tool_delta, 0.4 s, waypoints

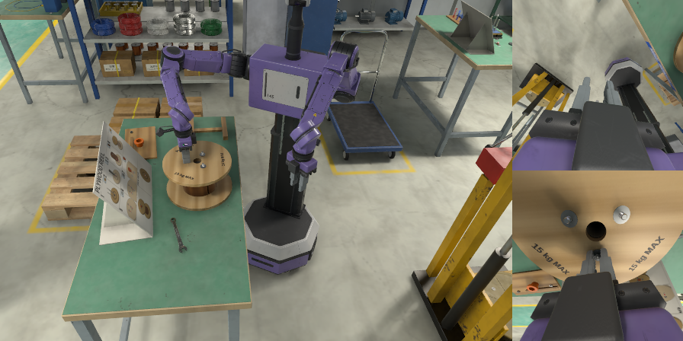R -250 956 1161, 0 100 0, 26 0 -97, 13. L 174 867 931, 0 100 0, -66 0 75, 28. Base. Camera 1981, 2 66 75, 100 -3 0

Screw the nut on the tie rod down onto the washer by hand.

R500500499500500625497 L500500500 B500500500
